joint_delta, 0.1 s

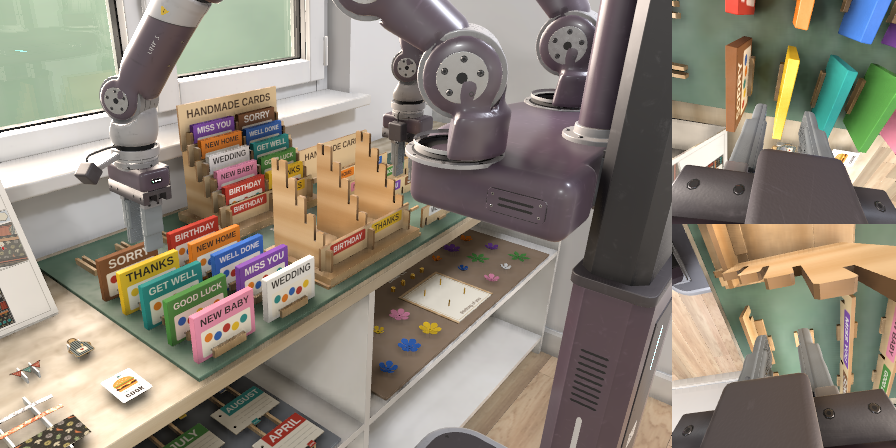R joints -12 30 23 120 -13 7 -65, 346 -132 880, -1 -3 -100, 100 0 -1, 30. L joints 29 48 16 80 -3 35 -116, 466 423 885, 0 3 -100, -100 -1 0, 36. Torso joints 742. Base. Camera -298 857 1289, 59 -69 -42, -76 -65 1

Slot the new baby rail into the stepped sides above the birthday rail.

R558561443427540565400500 L500499500501500500500500 B500500500
